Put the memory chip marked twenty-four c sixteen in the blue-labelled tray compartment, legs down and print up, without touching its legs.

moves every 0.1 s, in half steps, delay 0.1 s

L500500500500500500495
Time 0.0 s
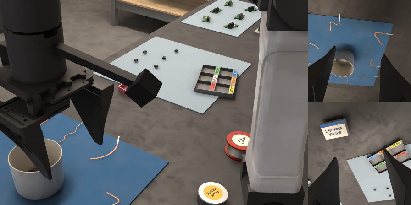C534 R573577439502600499434501425075 L476576331499600499434499425075

R503500505 L501500511
R510500513 L503502528502498501490
R520500523 L508504555502496501500
R528500532 L513506581503496500495
R533500536 L515508601503496500500
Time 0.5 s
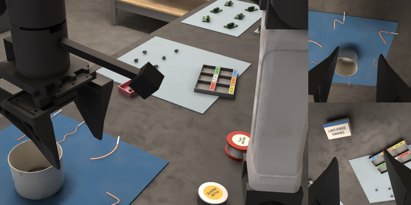C534 R575577442502600499434501425075 L477577337498600500435499424060

R536500538 L517510615503494500495
R536500538 L516512622503494500500
R535500540 L515514631502494501495
R534500541 L515518634503494502500
R532500540 L516520632503494502494
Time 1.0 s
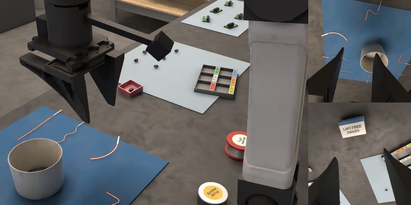C534 R583577450502600499434501425075 L480579362498600502438500421050

R532500540 L516522629
R532500540 L516524629503496500495
R532498540 L513526629503496500500
R532498540 L513528627503494500495
R535498540 L513532627502494501500
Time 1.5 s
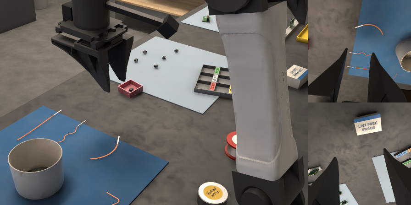C534 R590577459502600499434501425075 L483584389497600504441501419034

R536498541 L515536626502494501495
R536498538 L517542625503496500500
R536500538 L516548622504496501495
R534500534 L515556614503494502500
R528500529 L515562604502494501495
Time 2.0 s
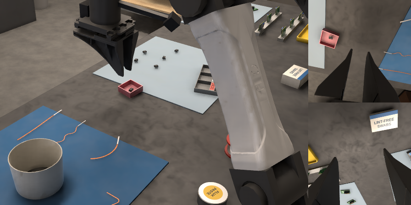C534 R597576467502600500434501425075 L486592415496600506445503417024

R518500519 L513564584502494501500
L506564563503496500500
L502554540503496500500
L500540523
L500524513502498501500
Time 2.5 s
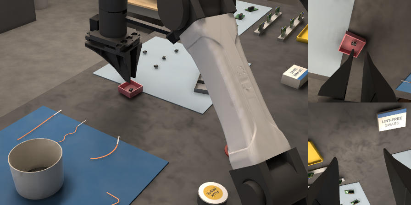C534 R600577470502600499434501425075 L488605430496600507448504415019

L502514504
R504500501
hold
hold
L505508504500502500500
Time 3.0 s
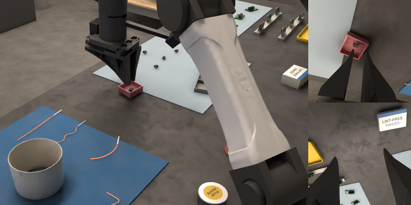C534 R600577471502600499434501425075 L488607431495600508448505415019

L507510508501504498500
L505512509501506498500
L505514509501508498500
L504520508501506498500
L504522508503504500500
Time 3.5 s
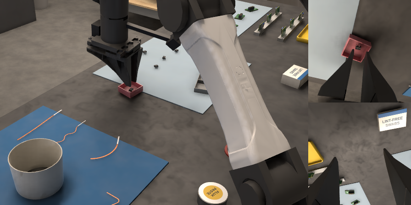C534 R600577471502600499434501425075 L489608432496600509445506416019

L503526505
L503526502
L502520501
L503514502
L506512502
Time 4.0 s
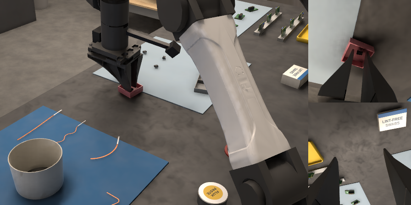C534 R600577471502600499434501425075 L489612433496599510445506417019

hold
hold
hold
L503506500498502499497
L503504500
L504504501500502497497
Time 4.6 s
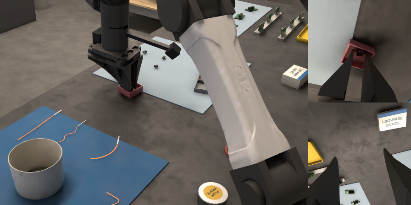C534 R600577471502600499434501425075 L489613433496599510445506417016

hold
L505504504500502500497
hold
L500504500498500499497
hold
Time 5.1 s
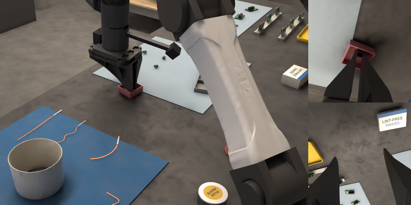C534 R600577471502600499434501425075 L489613433496599511444507417010

hold
L504488501
L506472502500500500500
L518462506500496500500
L539460512500490500500
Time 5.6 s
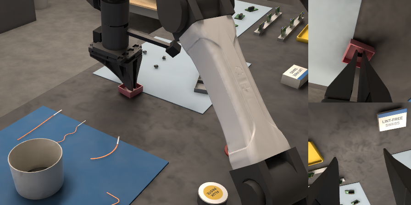C534 R600577471502600499434501425075 L489611433497599510444506417008

L564460525500486500500
L586464537500482500500
L599470545500480503500
L605478547499478502500
L610484548499478502500
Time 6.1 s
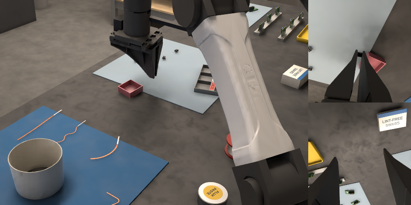C534 R600577471502600499434501425075 L503605438496600508453506412008

L611486549500478500500
L614496546499480502500
L615504544497480500500
L612512539496480499500
L603516537497478500500
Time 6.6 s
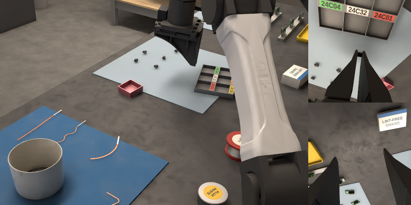C534 R600577471502600499434501425075 L527602448495600507468505405008

L585520531497480500500
L567522525497480500500
L545520517497484500500
L524518511
L511514506499494502500
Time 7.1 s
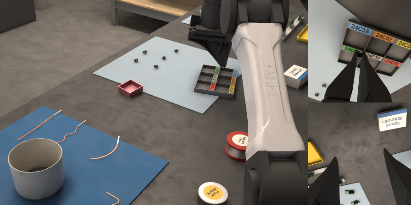C534 R600577471502600499434501425075 L544606454494600504482503402008

hold
hold
hold
L506510502499500502500
L510512503
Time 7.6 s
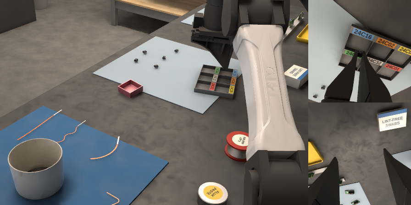C534 R600577471502600499434501425075 L546607455494600504485503401008

L511514506499500504500
L508512506
L505514507
L503518502
L502522501
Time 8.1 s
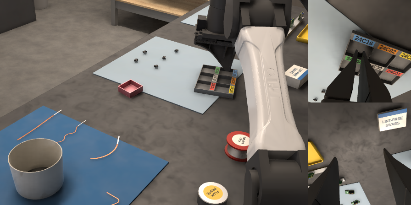C534 R600577471502600499434501425075 L547609456492600504485503401008

L500524497
L501514498
L503508500
hold
hold
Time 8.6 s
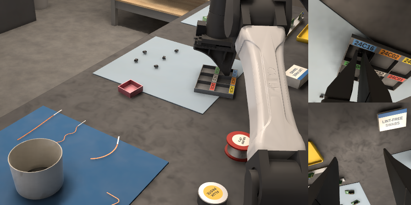C534 R600577471502600499434501425075 L547612455492600504485503401008

L503504500499500502508
L500498500
hold
L503496502
L503492502
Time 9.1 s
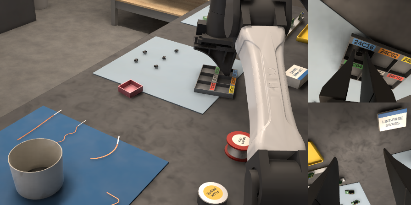C534 R600577471502600499434501425075 L547611455492600504485502401016

L499484502
L500468500504500501500
L502452497506500502521
L498434483504500501500
L497420465504500501540
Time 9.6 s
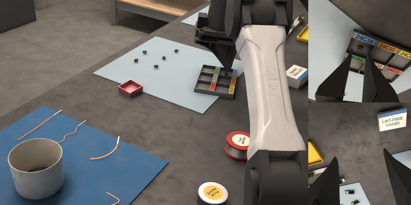C534 R600577471502600499434501425075 L547606455492600505485504401034

L500416452504502501526
L500424442500502500516
L501444447
L499464456
L499480469
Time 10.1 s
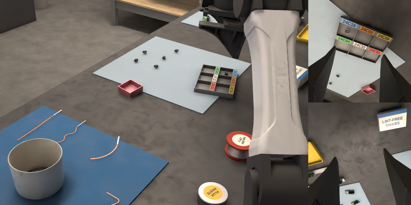C534 R600577471502600499434501425075 L547591446492599507485506401075

L499490482497500500500
hold
hold
hold
hold
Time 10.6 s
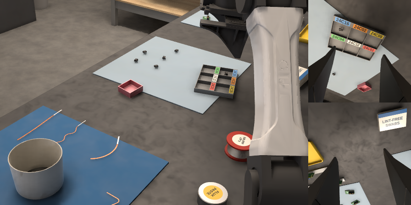C534 R600577471502600499434501425075 L547590443492600506485504401075

hold
hold
hold
hold
hold
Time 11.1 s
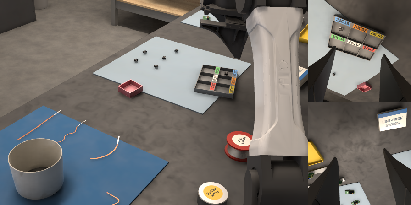C534 R600577471502600499434501425075 L547590443492600506485504401075

done
